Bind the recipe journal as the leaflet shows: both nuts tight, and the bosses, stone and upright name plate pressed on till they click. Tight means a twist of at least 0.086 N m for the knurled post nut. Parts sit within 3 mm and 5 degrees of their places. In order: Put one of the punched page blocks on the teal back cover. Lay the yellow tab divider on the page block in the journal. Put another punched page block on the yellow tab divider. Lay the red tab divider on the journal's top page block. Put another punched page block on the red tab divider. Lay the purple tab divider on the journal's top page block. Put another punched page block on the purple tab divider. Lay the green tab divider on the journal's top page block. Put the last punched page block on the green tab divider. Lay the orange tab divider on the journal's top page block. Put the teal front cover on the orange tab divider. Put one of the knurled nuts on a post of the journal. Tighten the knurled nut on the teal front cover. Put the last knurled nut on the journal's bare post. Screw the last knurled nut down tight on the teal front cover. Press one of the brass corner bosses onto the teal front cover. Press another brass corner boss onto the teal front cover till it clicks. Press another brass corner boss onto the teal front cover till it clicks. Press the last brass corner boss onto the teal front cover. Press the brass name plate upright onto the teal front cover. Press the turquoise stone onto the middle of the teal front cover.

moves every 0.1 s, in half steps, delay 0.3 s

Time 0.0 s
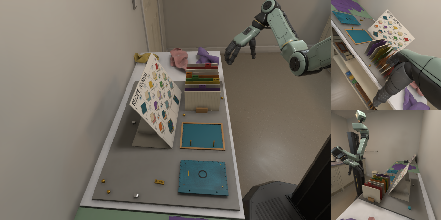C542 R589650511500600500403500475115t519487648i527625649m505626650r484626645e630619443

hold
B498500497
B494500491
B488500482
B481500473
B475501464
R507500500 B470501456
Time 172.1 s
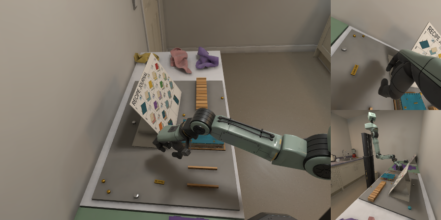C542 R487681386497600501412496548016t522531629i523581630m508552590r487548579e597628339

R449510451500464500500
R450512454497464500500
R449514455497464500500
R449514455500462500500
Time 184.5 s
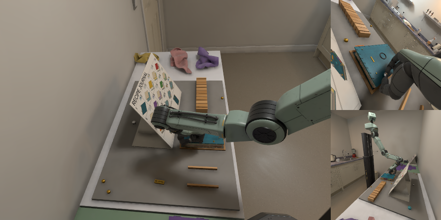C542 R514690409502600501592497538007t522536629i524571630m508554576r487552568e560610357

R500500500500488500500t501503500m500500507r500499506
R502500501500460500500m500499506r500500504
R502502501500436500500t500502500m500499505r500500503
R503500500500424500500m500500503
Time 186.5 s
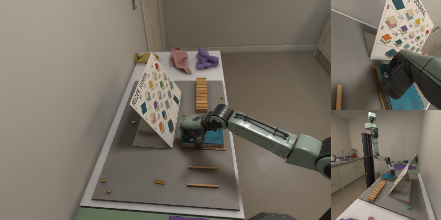C542 R513690410498600502432497573011t522535629i523578631m508552589r487549580e606630338

R499498502500452500500
R499500502500450500500
R499500502498446499500
R500500500498440499500
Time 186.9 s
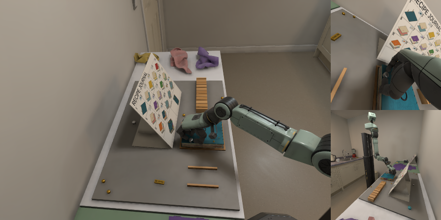C542 R513690410497600502410497543011t522535629i523578631m508552589r487549580e605629341

R497500500497438500500
R497500500498432499500
R498500499498426499500
R498500499498422499500
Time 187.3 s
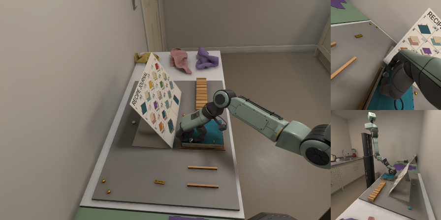C542 R513690410497600501400497502011t522535629i523578631m508552589r487549580e600628349

R498500499498418499500
R498500499498420499500
R500498497500428497500
R500498497500432497500
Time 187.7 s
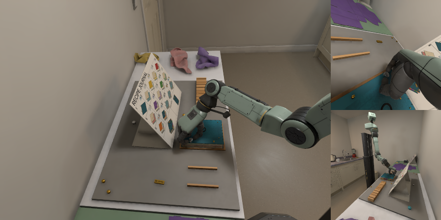C542 R512690410497600499414497449011t522535629i523578631m508552589r487549580e590622364

R500498497500444497500
R501498498500472497500
R501498498500492497500
hold
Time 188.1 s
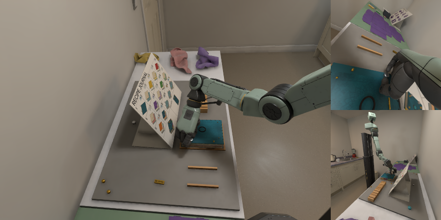C542 R512690410498600498455497411011t522535629i523578631m508552589r487549580e576610378

hold
Rt500502500i500497500
R500502500t500504500i501494500
hold
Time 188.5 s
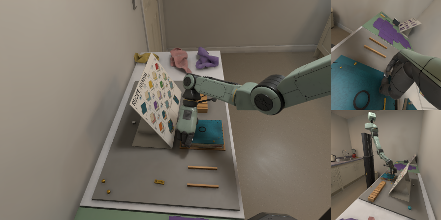C542 R512690410499600497467497406011t522535629i523578631m508552589r487549580e571606381

R500500500t500503500i501494500
Rt500499500i500494500
Rt500499499i500497499r500500499
Rt501503497i501495496m500500497r500500497
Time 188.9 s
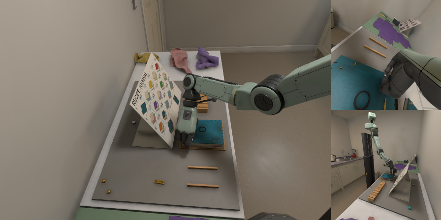C542 R512690410499600497467497406006t522538629i524573631m508552589r487549580e571606381

Rt501507496i501493495m500500496r500500496
R500500503500510500500t501507497
R500498503500536500500t501508497i502492496m500500496r500500497
R500498503500558500500m500500496r500500497
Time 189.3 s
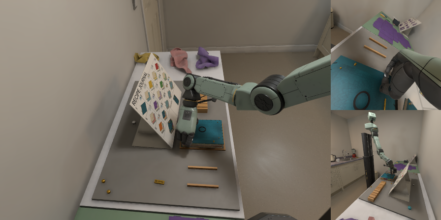C542 R512690409499600497467497406005t522537628i524571631m508553589r487549579e571606381

R503500502499568502500i502491496m500500496r500500497
R503500502500574503500m500500496r500500497
R503500502502580501500m500500496r500501497
R503500502500580500500
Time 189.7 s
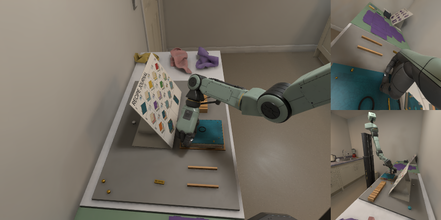C542 R512690410499600498445498417003t523539628i525571630m508553583r487549575e578612376

R504500501500578500500m500500497r500501497
R503500500502574501500
R503500500502568501500m500501498r500501497
R503500500502564501500
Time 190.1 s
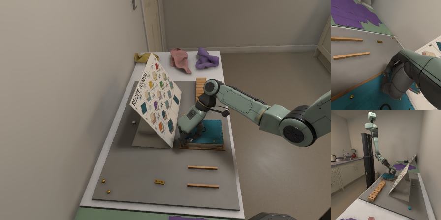C542 R512690410498600498408498462003t522539628i525571631m508553579r487549571e592623361

R503500500502560501500
R503500500502554501500
R503500500502550501500
R503500500502548501500
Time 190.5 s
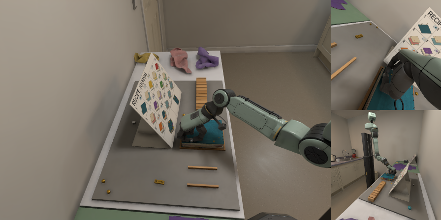C542 R512690411498600500401498514004t522539628i525570631m508554576r487551568e601628347

R501500498500548500500
R501500498501548498500
R501500498501548498500
R501500498500548500500
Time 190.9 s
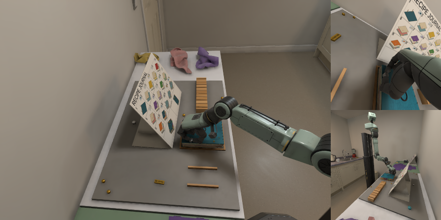C542 R513690411497600501414497551004t522539628i525570631m508554576r487551567e606630340

R501500498500548500500
R501500498500550500500
R501500498500552500500
R501500498500552500500
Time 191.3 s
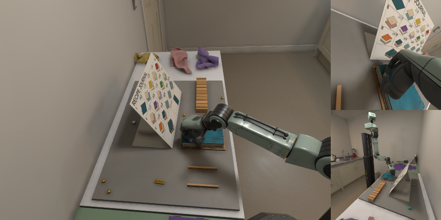C542 R513690411498600502439497579004t522539628i525570631m508554576r487551567e606630338

R500500497500558500500
R500500497498564499500
R500500497498568499500
R500500497500574497500
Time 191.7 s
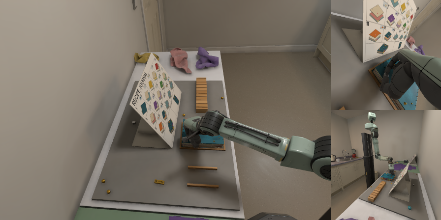C542 R514690410499600503474497596004t522539628i525570631m508554576r487551567e601629339

R500500497500580497500
R498500496498584499500
R497500498498584499500
R497500498498580499500
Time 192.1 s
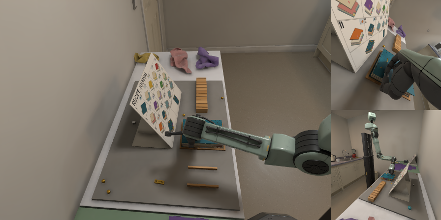C542 R514690410500600503526497597004t522539628i525570631m508554576r487551567e588626343

R497498498497574500500
R498498499496562499500
R498498499496532499500
hold
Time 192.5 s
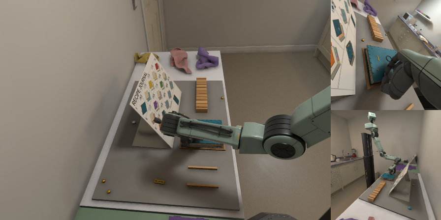C542 R514690409502600503578496563004t522539628i525570631m508554576r487551567e569617351

hold
R501500498500500500500
hold
hold
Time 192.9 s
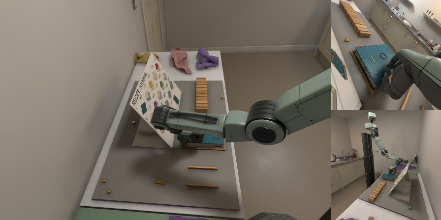C542 R513690409503600501592497539004t522539628i525570631m508554576r487551567e560610357

Rt501504499i500495497r500501500
Rt500501500i500499500r500501500
Rt500499500i500501500r500499500
Rr500499500
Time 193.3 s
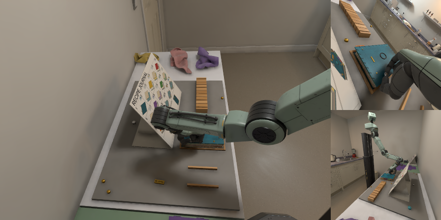C542 R514690409503600502592497539004t522539628i525570631m508554576r487551567e560610357

Rt500499499i500501499
Rt500499500
Rt500495501i500504500
Rt500494501i499507500m500499505r500499505
Rt500496500m500500507r500499506
Rt500501500i499503500m500500507r500500508
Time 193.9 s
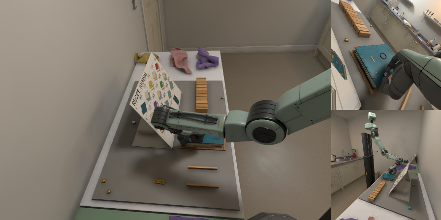C542 R514690409503600501592497539007t522537628i524572630m508554576r487550567e560610357

R500500500500490500500m500500507r500499507
R499500502500460500500m500499506r500499506
R502500501500436500500m500499505
R504500501500424500500
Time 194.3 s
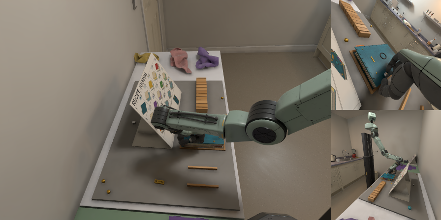C542 R514690409503600501592497539014t522533629i523579631m508553583r487550575e560610357

R504500501500418500500
R502500501502416501500
R500500503502416501500
R500500503502420501500
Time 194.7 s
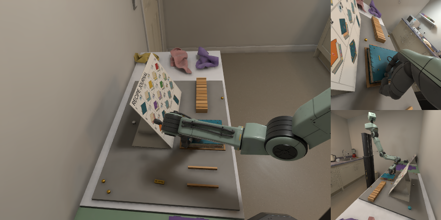C542 R514690409502600501562497578012t522534629i523578631m508552589r487548579e572619349

R500500503500428503500
R500500503500432503500
R500500503500436503500
R500500503500442503500
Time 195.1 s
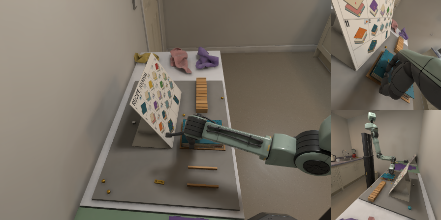C542 R514690410501600502505498600012t522534629i523578631m508552589r487548579e591627342

R499500502500448503500
R499500502502450501500
R499500502502450501500
R500500503500452503500
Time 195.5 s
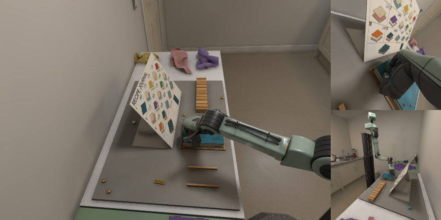C542 R513690410500600502460498591012t522534629i523579631m508552589r487548579e602629338

R500500503499452502500
R499500502499452502500
R499500502499452502500
R500500500499452502500
